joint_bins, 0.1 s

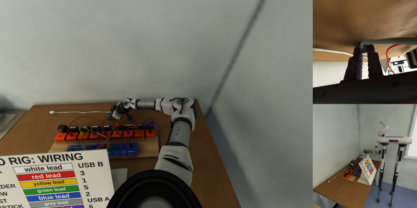R joints 27 82 -114 85 -51 23 124, 783 306 818, 11 77 -63, -99 14 0, 11. Torso joints 690. Base. Camera 250 -3 1482, 69 -3 -72, -4 -100 0

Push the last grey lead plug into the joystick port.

127 131 130 128 129 133 127 0 128 128 128 128
